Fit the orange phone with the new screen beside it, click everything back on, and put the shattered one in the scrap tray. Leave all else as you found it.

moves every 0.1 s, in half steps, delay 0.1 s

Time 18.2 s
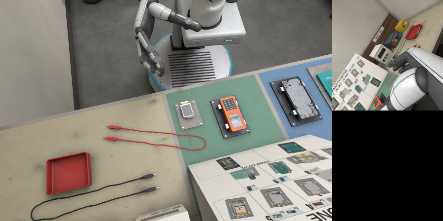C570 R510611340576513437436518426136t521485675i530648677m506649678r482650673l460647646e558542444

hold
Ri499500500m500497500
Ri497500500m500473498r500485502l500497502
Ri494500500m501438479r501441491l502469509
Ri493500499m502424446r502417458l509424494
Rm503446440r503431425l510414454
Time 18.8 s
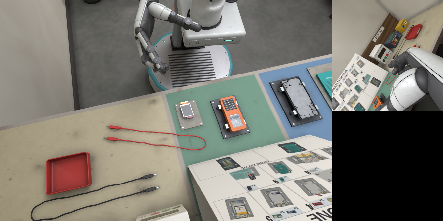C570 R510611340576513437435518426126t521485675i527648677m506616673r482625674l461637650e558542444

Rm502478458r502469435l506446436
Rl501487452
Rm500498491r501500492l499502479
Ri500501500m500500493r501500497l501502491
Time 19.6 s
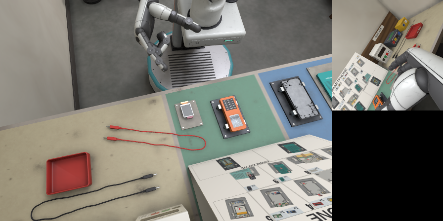C570 R510611340578514439437521425088t522491676i522638678m509562606r486557594l470556585e558542445

R520478477526482501500t500512500i500488500
R523478476530482503500t500512500i500488500
R525480474531484506500t500513500i500489500
R527480473533488508500t500512500i500488494
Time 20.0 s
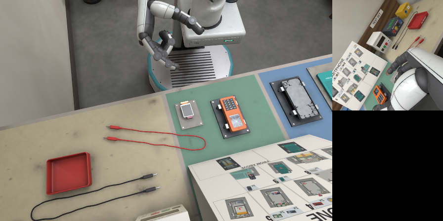C570 R516607336585527454447537424061t522509677i522620678m509562606r486557594l470555585e558542446

R527482473533490510500t500510499i499488488
R527484474532492512500t500509494i501489481
R529488475532496512500t500510486i500496491
R533490474532500514500t501508484i501498493
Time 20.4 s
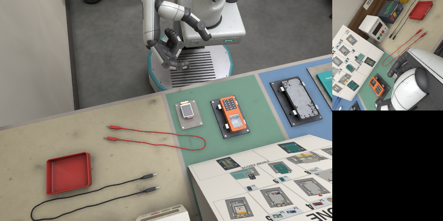C570 R522604330585543469449552432038t522523673i522603662m509562606r486557594l470555585e556542447

R534492472531502518500t500503491
R534494472529504522500t500502496i501498498
R536500472526508523500t500504500i501496499m500500498r500501498l501500498
R538504472524512525500t500502496i500500499m501500500r499500500l501500500
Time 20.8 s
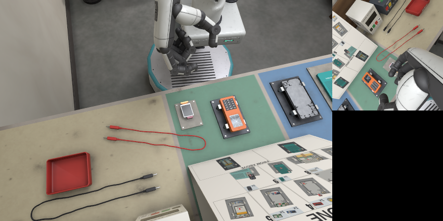C570 R527604325578558479441558444032t522529661i523602659m509562606r486557594l470555585e555542447

R538508472521514528500t500502500i500498499m500500499l501500500
R540512473517514530500t500504499i500496498m500500496r500501497l500501497
R540518473511514528500t501499498i500501500m500500501r500500501l500500501
R542522473509516530500m500500502r500500501l500500501
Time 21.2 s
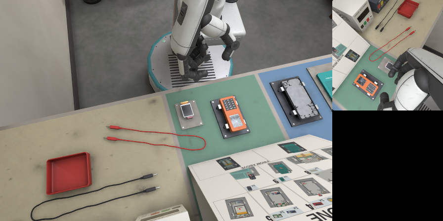C570 R535607319562576483425552460026t522533659i523599657m509562603r486557593l470556584e552542446

R544528473504516531500t500497498
R544532473498516532500
R542538473494514533500
R544544473490512533500
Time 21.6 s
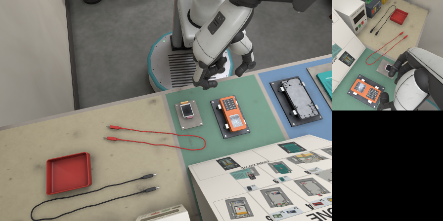C570 R543613313540589479410533472029t523531656i523602658m509562605r486557594l470555585e550542444

R541550475486508532500
R541554475484506532500
R534558480485504524500
R523560486487502516500
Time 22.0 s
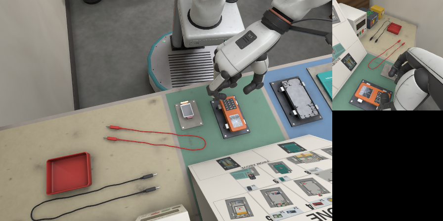C570 R552624306514594469403506476030t523531656i523602658m509562605r486557594l470555585e551542438

R509556494492500509500
R502544498
R498526502
hold
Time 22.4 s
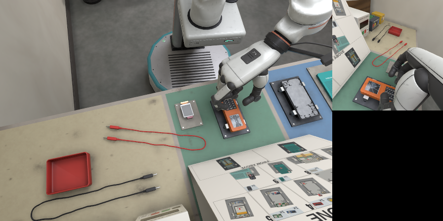C570 R555636303506593463403497476030t523531656i523602658m509562605r486557594l470555585e553542432

R498500502
hold
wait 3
R498496502
hold
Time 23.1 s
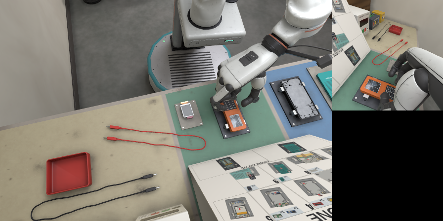C570 R555638304506593463403497476030t523531656i523602658m509562605r486557594l470555585e553542431

hold
R500502500
R505512495
R508522489
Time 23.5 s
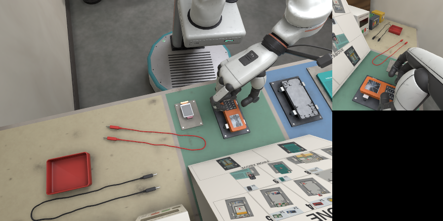C570 R554638304506593463403497476030t523531656i523602658m509562605r486557594l470555585e553542431

R506528491498502500500
R503530496
R500522500
R500514500
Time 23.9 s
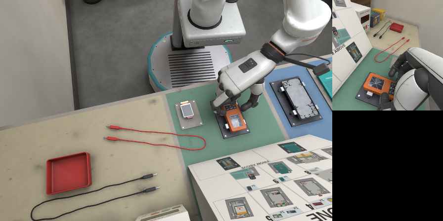C570 R556644302506593463403497477030t523531656i523602658m509562605r486557594l470555585e555543427

R500506502
hold
hold
hold
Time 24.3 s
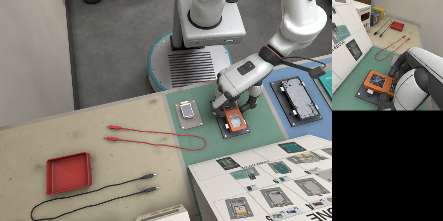C570 R556646302506593462403497477030t523531656i523602658m509562605r486557594l470555585e555543426

Rt501503499i500498499
Rt502509499i501492499
Rt500503500i500498500
Rt501512497i502489497m500500497r500501497l501500498
Rt502523492i504479491m500499495r500500496l501501496
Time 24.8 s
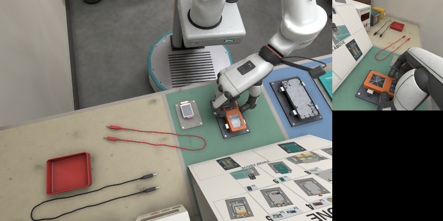C570 R556646302506592462403497477027t523533656i523600658m509562605r486557593l470555584e555543426

Rt503529489i505474488r500500496
Rm500500495r500500496l501501496
Rt503530487i505473486m500500495r500500496l501501497
Rr500501496l501501497
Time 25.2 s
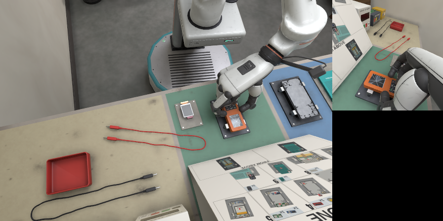C570 R556646302506593462403497477024t523534656i524598657m509562599r486557588l470557579e555543426

Rm500500496r500501496l500501497
Rm500500496r500501496l500501497
hold
R498496500m500501496r500501497l500501497
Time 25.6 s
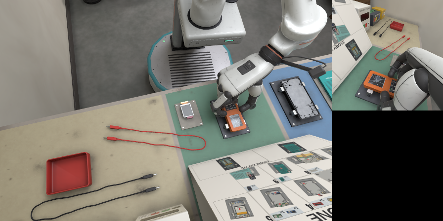C570 R556646302506593462403497478024t524534656i525598657m509561593r486558583l470558575e555543426

R498492500
R498488498m500502498r499502498l500501498
R498484500
R498480500
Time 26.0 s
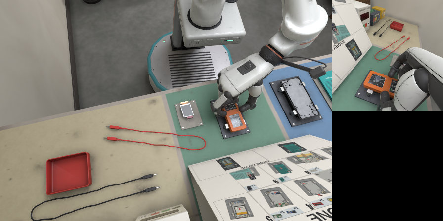C570 R556645302506593463403497478024t524535656i525598657m509563590r486560580l469559573e555543427

R498482500m500501499r500502499
R500484500
R500482502
R500486502
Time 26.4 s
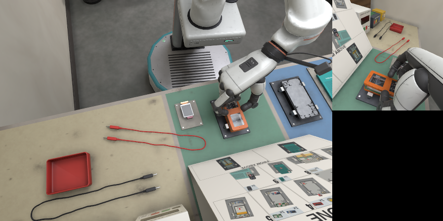C570 R556641301506592462403497477024t524535655i525598657m509564589r486561580l469560573e555543428

hold
hold
hold
R508488499t501524491i503476488l500500499
R521480496t501520493i502480491m500500499r499500499
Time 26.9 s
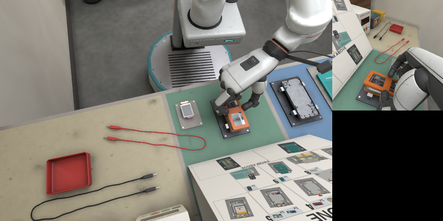C570 R556640302506593463403497477024t525535655i525598657m509564589r486561580l469560573e554543428

R549478489502498500500t501516495i502484493
R575486481t500513495i502486493
R592500476502496498500t499511496i502488494
R596516477t499510497i502488494m500500501
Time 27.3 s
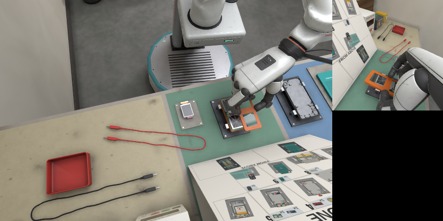C570 R566636299506593463403497477024t525536655i523599657m509564588r485561579l468560572e557543425

R579536482t499509498i502489495
R553552487t499508498
R523556494i502490495
R504552499
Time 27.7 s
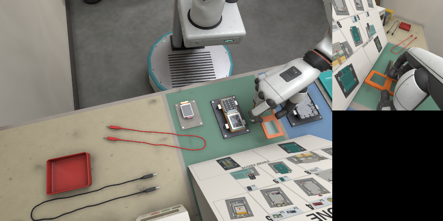C570 R584644295506593464403497476024t525536654i523599657m509564589r485561579l468560572e565547415

R498536502500498498500t500507498
R498518502t500505499i501492497
Rt500502499i500497499
Rt500501500i500501501
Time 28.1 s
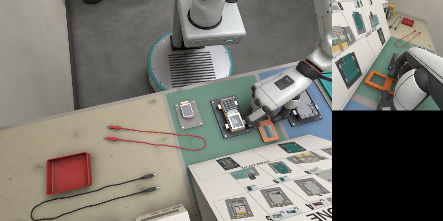C570 R585652294507593464403498475025t524535654i524599656m509564589r485561579l468560572e566548411

R498500502t500499500i500502501
Rt500498500i500503501
Rt499498500i499503501
Rt499497502i499504503
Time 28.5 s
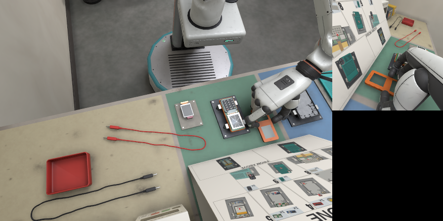C570 R585652294507593464403498475027t524534655i524601657m509564589r485561579l468560572e566548411

Rt499498503i499502502m500500501r500500501l500500501
R497496504m500499503r500499502l500499502
R498486502r500499502
R498470502t500503497i501497497m500498515r501496514l502496512
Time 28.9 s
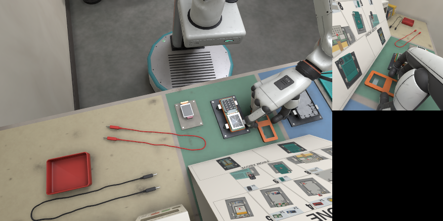C570 R585652294507593465403498474031t523531657i523603659m509564590r485561580l468559573e566548412

R493448503t500505497i501495497
R484434507i501495498
R460442519498500500500i500496500
R433462532i500498500
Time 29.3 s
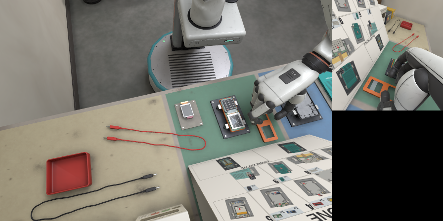C570 R583642295507593464403498474024t523535655i524599657m509562605r486557594l469555584e564546416

R415482539498502500500
R413494541
R422506538500504502500
R431512534
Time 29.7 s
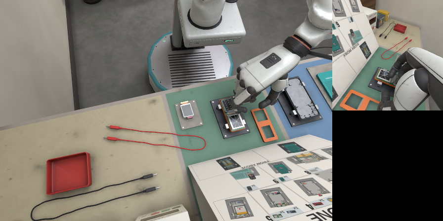C570 R567637303508593463403498475022t523536654i524597657m509562605r486557594l470555585e555543428

R449514525
R467510516500502502500
R482504509
hold
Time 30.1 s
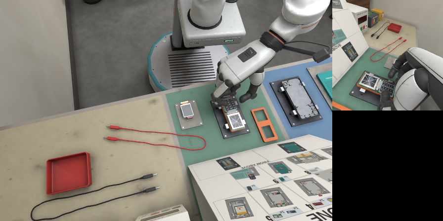C570 R555640308507593463403497476022t523536654i524597657m509562605r486557594l470555585e552542435

hold
hold
R500510500500502500500
R500520500
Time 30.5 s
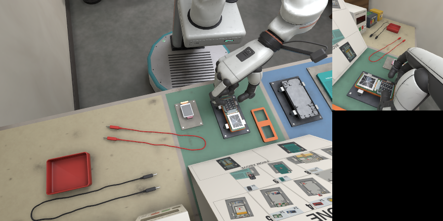C570 R554640309506593463403497477022t523536654i524597657m509562605r486557594l470555585e552542435

R500520500
R500512500
R500506502
hold
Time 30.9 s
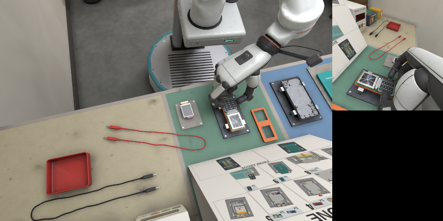C570 R554644308506593463403497477022t523536654i524597657m509562605r486557594l470555585e553542433

hold
Rt501502500i501497500
Rt501508500i501491500
Rt501511500i501488500
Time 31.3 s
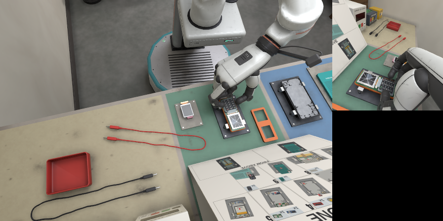C570 R554644308506593463403497477020t524537654i524595657m509562605r486557594l470555585e553542433

Rt500510500i500495500
Rt500497499i501498498
Rt500499498i501496497m500500498r500501498l501500498
Rt500501497i501493496m500500495r500500496l501501496
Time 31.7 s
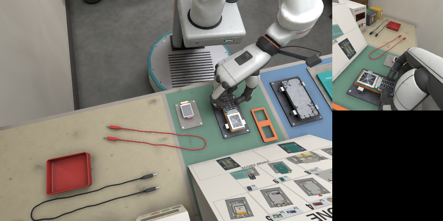C570 R554644308506593463403497477015t524540655i525590657m509562605r486557594l470555584e553542433

Rt501503498r500500496
Rt501506498i501492497m500500495r500500496l501501496
Rm500500496r500500496l501501496
Rm500500496r499500496
